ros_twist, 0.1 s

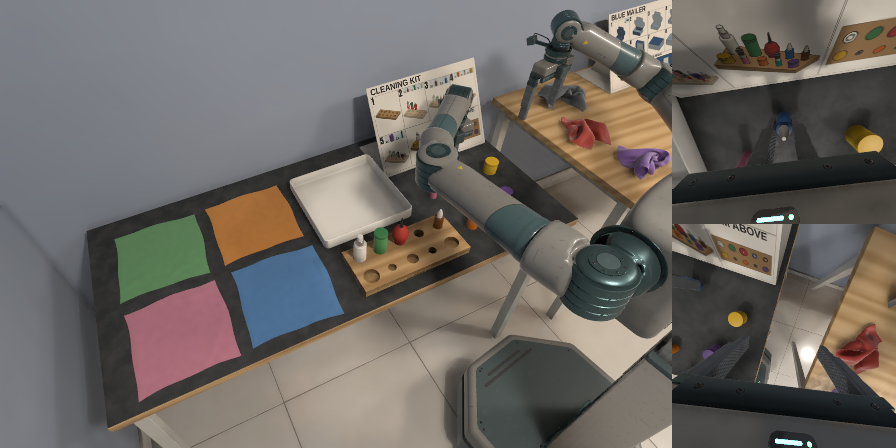R 612 -340 998, 0 0 -100, 0 -100 0, 128. L 701 -58 838, 0 0 -100, -16 -99 0, 27. Base. Camera -34 849 1810, 56 -35 -75, -56 -83 -4

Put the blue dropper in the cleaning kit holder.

right_twist: {linear: {x: 0.000, y: 0.000, z: 0.000}, angular: {x: 0.00, y: 0.00, z: 0.00}}
right_gripper: {position: 0.128}
left_twist: {linear: {x: -0.004, y: 0.002, z: 0.059}, angular: {x: 0.00, y: 0.00, z: 0.00}}
left_gripper: {position: 0.023}
cmd_vel: {linear: {x: 0.000, y: 0.000}, angular: {z: 0.00}}
